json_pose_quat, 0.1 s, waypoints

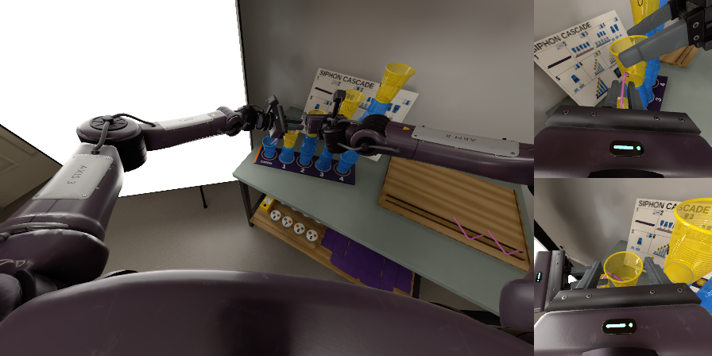R 675 -122 1026, 92 10 -37, 11 -99 0, 77. L 686 -67 974, 31 -90 -31, -94 -23 -27, 16. Base. Camera 129 6 1419, 56 5 -83, 9 -100 0
{"right": {"position": [0.675, -0.122, 1.026], "rotation": [0.030, -0.828, -0.045, -0.558], "gripper": 0.077}, "left": {"position": [0.686, -0.067, 0.974], "rotation": [0.271, 0.585, -0.557, 0.523], "gripper": 0.016}, "base": [0.000, 0.000, 0.000]}

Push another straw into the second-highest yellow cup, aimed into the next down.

{"right": {"position": [0.668, -0.123, 1.030], "rotation": [0.029, -0.824, -0.045, -0.564]}, "left": {"position": [0.684, -0.062, 0.974], "rotation": [0.268, 0.585, -0.556, 0.526]}, "base": [0.000, -0.001, 0.000]}
